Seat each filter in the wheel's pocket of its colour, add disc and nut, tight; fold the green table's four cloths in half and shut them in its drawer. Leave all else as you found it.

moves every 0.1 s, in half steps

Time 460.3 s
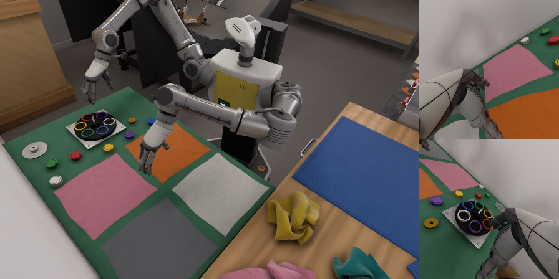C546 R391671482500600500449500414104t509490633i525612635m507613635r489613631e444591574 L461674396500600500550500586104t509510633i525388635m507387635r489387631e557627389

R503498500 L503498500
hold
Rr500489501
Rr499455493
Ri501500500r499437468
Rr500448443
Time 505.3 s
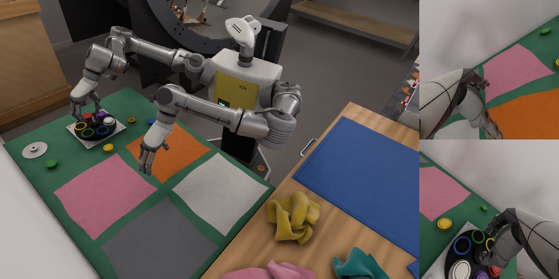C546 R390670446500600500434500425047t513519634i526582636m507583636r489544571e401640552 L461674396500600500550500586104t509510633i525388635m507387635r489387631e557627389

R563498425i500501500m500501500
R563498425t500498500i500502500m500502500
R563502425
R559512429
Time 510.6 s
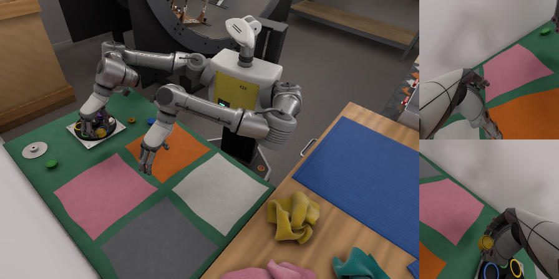C546 R404671425500600500434500425030t515527634i526573635m507573635r488547560e398646528 L461674396500600500550500586104t509510633i525388635m507387635r489387631e556627389

R429492554t500514497i499494499m500493498
R428496556t500515496i499493498m499492497
R429498554t500515496
R428500553t500516496i498492498m500491497
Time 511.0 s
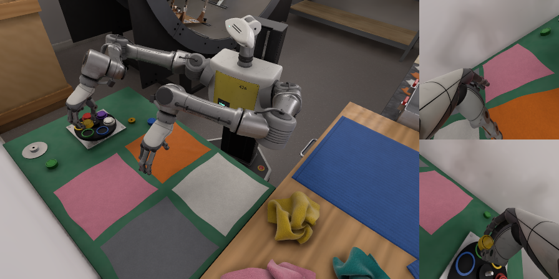C546 R390671435500600500434500425030t515527634i526573635m507573635r488547560e399644542 L461674396500600500550500586104t509510633i525388635m507387635r489387631e557627389

R429504554t500516496e511484555
R440518545t500516497e510490545
R464536529t500516496
R485544513t500516496
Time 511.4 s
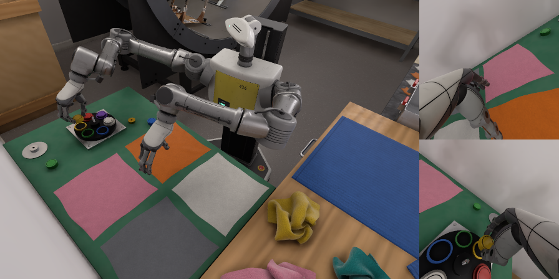C546 R376673445500600500434500425030t515527634i525573635m507573635r488547560e401642552 L461674396500600500550500586104t509510633i525388635m507387635r489387631e557627389

R497536506t500517496
R501520501t500517496
Rt500517496
Rt500516496
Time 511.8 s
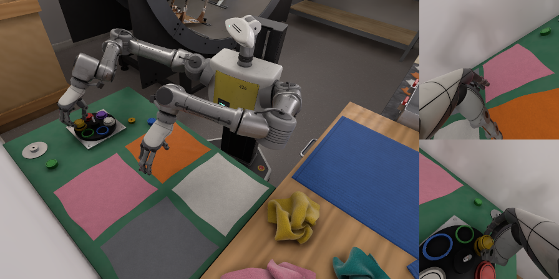C546 R375680445500600500434500425030t515527634i525573635m507573635r488547560e401643553 L461674396500600500550500586104t509510633i525388635m507387635r489387631e557627389

Rt500516496
Rt500516496
R503498503t500517496
Rt500517496
Rt500516496
R501500501t500516496
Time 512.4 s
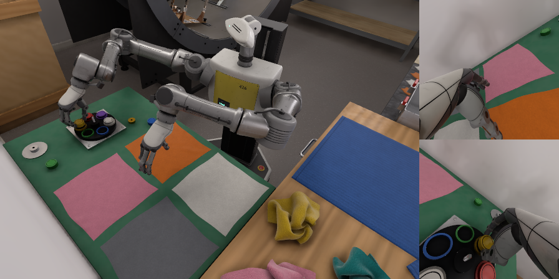C546 R375680446500600500434500425030t515527634i525573635m507573635r488547560e401643554 L461674396500600500550500586104t509510633i525388635m507387635r489387631e557627389

R501504501t500516496i499492499
R501504501t500517496
R501504501t500517496
R501504501t499516496i499492498
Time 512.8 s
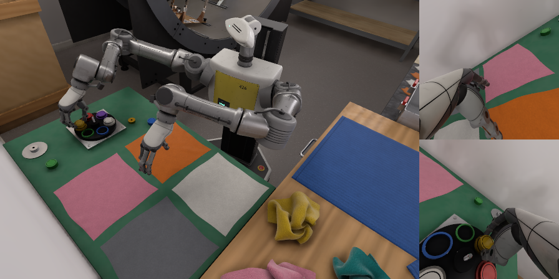C546 R375682446500600500434500425030t515527634i526573636m507573635r488547560e401644554 L461674396500600500550500586104t509510633i525388635m507387635r489387631e557627389

R504504501t499516496
R504504501t499516496
Rt499516496
Rt499516496
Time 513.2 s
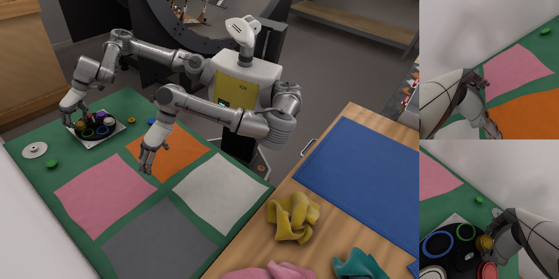C546 R375683446500600500434500425030t515527634i526573636m507573635r488547560e401644554 L461674396500600500550500586104t509510633i525388635m507387635r489387631e557627389

Rt499516496
Rt499516496m499492498
Rt499512497i499494498m499494498
Rt500504499i500498499m500498499
Rt500499500i500501500m501500500
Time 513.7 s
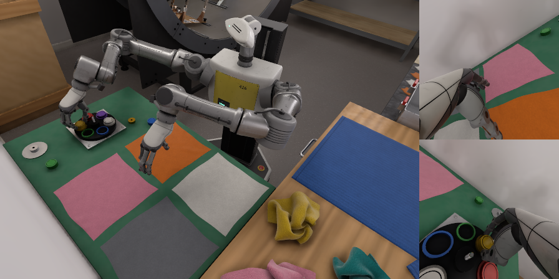C546 R375683446500600500434500425031t515526634i526573635m507574635r488547560e401644554 L461674396500600500550500586104t509510633i525388635m507387635r489387631e557627389

Rm501501500
Rt500499500i500501500
Rm500501500
Rt500497500i500503500m500503500
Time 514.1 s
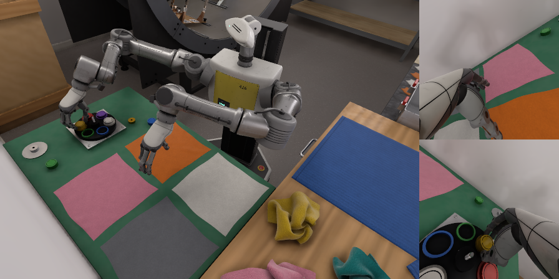C546 R375683446500600500434500425034t514525634i526575635m507575635r488547560e401644554 L461674396500600500550500586104t509510633i525388635m507387635r489387631e557627389

Rt499495500i499507500m500506500r500499503
Ri499506500r501497507
Rt500498500i500503500r501497507
Rr500498507
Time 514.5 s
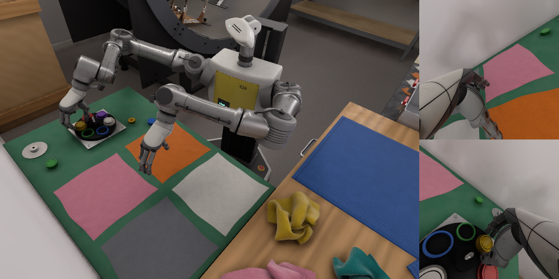C546 R375683446500600500434500425044t514520634i526581635m507581635r489544567e401644554 L461674396500600500550500586104t509510633i525388635m507387635r489387631e557627389

hold
Rr500500503
hold
hold
R501486501
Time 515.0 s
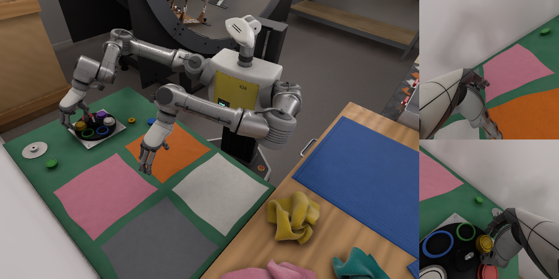C546 R375683446500600500434500425044t514521634i526581635m507581635r489544571e401644554 L461674396500600500550500586104t509510633i525388635m507387635r489387631e557627389

R501472499
R498454484
R495448468t500499500i500501500m500501500
R489462439500502500500
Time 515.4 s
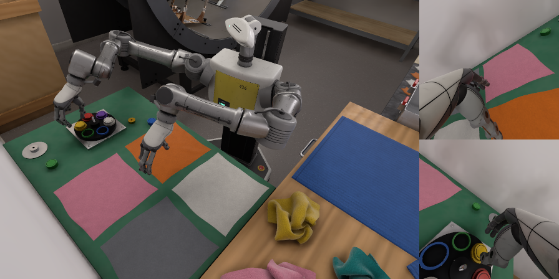C546 R374674441500600500434500425045t514520634i526581635m507581635r489544571e400644549 L461674396500600500550500586104t509510633i525388635m507387635r489387631e557627389

R482480417t500498500i500502500m500502500
R481494404501504501500
R479498403
R482498403500504503500t500498500i500502500m500502500e503514387
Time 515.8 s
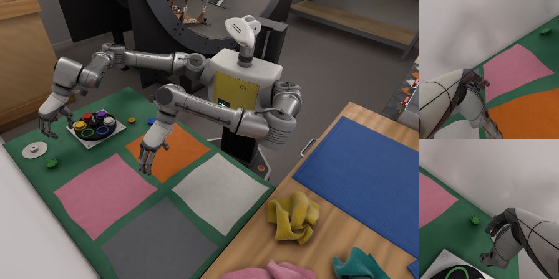C546 R369673422501600501432501426048t513519634i526583635m507583635r489544571e398649528 L461674396500600500550500586104t509510633i525388635m507387635r489387631e557627389

R481498404e510510391
R481500404497504503500e516508393
R482508409
R485530431
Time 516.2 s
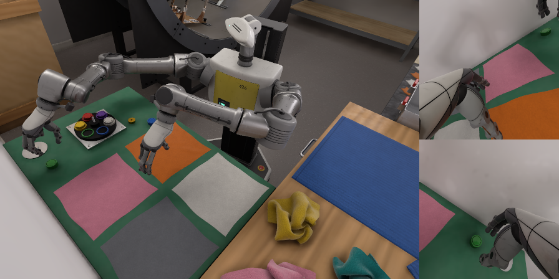C546 R365674405501600501431501428051t513517634i526584635m507585636r489544571e401650506 L461674396500600500550500586104t509510633i525388635m507387635r489387631e557626389

R490550458499502504500
R495550482
R501534496499502501500
R503516503
